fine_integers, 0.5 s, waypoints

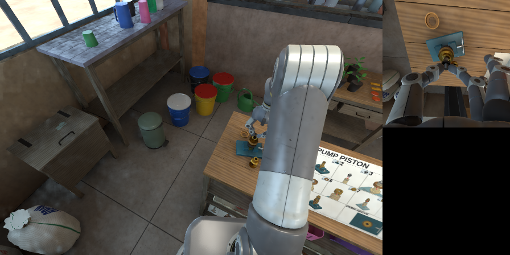R 599 -133 1004, -5 2 -100, -37 -93 0, 7, tips 0 -17 176, 30 95 176, 0 14 178, -30 98 176. Base. Head 4 50. Camera 17 162 1723, 64 4 -77, 7 -100 0
59946,-13266,100354,-30729,5929,885,718,0,-1669,17574,3034,9468,17613,0,1380,17811,-3034,9765,17551,0,0,0,701,8738

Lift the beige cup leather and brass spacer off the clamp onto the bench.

60987,-13714,100167,-29441,5605,6361,0,0,-900,17290,3034,9426,17631,0,151,17332,-3034,9709,17580,1,0,3,704,8735
